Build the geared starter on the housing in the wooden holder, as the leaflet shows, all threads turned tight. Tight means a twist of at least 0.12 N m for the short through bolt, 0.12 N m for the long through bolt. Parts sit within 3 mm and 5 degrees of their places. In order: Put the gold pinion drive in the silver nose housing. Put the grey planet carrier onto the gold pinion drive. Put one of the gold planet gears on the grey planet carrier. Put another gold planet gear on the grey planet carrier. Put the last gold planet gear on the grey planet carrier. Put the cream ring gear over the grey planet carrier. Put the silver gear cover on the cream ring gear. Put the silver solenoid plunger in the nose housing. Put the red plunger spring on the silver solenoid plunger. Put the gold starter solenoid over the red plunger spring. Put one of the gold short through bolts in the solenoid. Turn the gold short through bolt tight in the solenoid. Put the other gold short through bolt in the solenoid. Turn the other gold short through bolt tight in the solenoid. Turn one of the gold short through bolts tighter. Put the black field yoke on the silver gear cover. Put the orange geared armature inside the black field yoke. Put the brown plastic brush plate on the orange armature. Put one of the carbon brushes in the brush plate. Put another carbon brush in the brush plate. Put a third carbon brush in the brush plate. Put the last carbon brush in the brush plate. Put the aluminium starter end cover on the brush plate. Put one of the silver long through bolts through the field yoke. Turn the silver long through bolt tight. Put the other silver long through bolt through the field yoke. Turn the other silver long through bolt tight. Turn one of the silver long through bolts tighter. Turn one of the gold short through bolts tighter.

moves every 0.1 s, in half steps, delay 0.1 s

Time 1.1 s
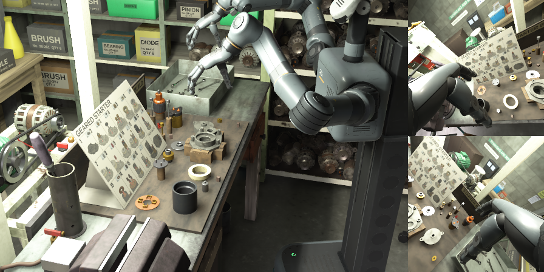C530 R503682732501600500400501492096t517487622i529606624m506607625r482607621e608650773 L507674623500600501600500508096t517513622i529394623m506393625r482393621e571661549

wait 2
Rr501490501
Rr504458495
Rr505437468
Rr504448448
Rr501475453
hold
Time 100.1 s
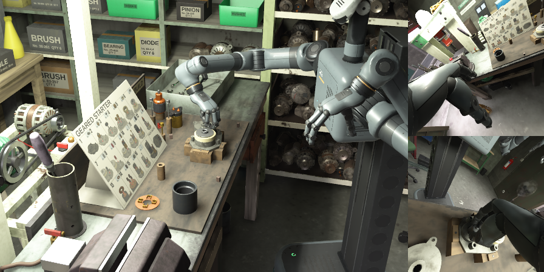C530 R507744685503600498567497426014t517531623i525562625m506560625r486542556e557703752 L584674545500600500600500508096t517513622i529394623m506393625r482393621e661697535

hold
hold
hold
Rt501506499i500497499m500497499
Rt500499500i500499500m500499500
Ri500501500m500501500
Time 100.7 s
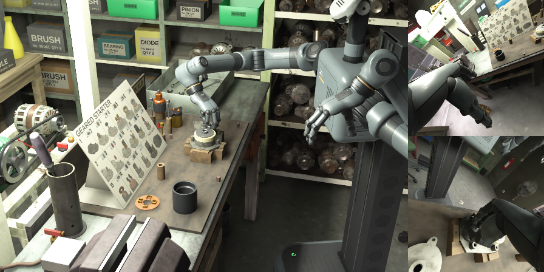C530 R507744685502600498567497426015t517530623i525563625m506561625r486542556e558703752 L584674545500600501600500508096t517513622i529394623m506393625r482393621e661697535

Rt500499500i500502500m500502500
Rt500499500i500503500m500503500
R500500500t500498500
Ri500502500m500502500
Rt500499500i500501500r500500501
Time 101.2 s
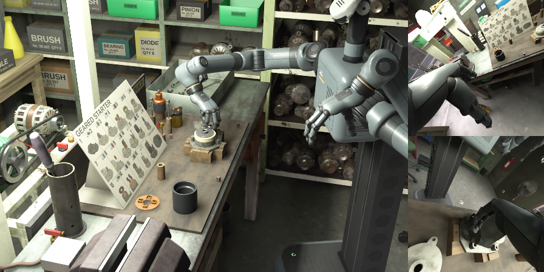C530 R507744685502600498567497426021t517528624i525566625m506564625r486542556e558703752 L584674545500600500600500508096t517513622i529394623m506393625r482393621e661697535

Rm500503500r500499505
Rr500498506
R500492500r500498507
R500478500r500499505
R500468500m500500499r500500504
R500466500
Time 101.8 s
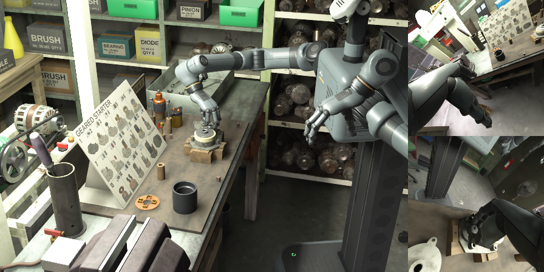C530 R507742685502600498567497426023t517527623i525567625m506567625r487540564e557703752 L584674545500600500600500508096t517513622i529394623m506393625r482393621e661697535

R500476500
R500490500
hold
hold
R494480505500510500500t500501500i500499500m500499500
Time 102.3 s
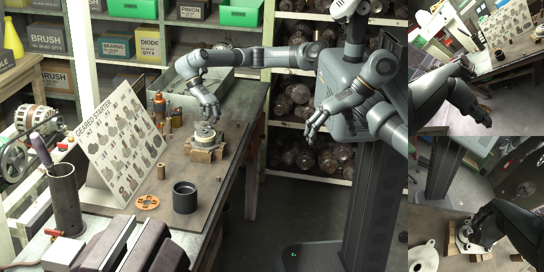C530 R507737685502600498567497426023t517527623i525567625m506567624r487540566e557701752 L584674545500600500600500508096t517513622i529394623m506393625r482393621e661697535

R485462511502526502500t501504499i500498499
R470458519502546504500t500501500i500499500
R460466526504560504500t500503500i500498500e523476532
R455470530504568502500t500505499i500497500m500498500r500500498e525472534
R455472530504570502500t500499500i500501500m500499500r500500501
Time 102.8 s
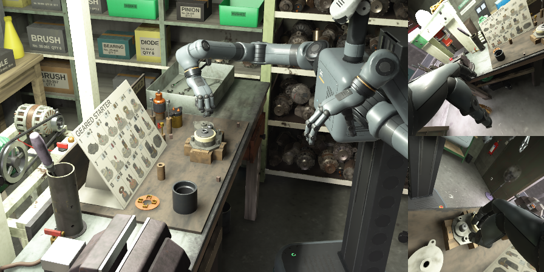C530 R501730689500600500542500409020t517529623i525565625m506566624r487540566e560697757 L584674545500600501600500508096t517513622i529394623m506393625r482393621e661697535

R455472530506570501500i500501500r500500501
R455470530506570501500
R454470528504570500500
R454470528504570500500
R454470528506568497500
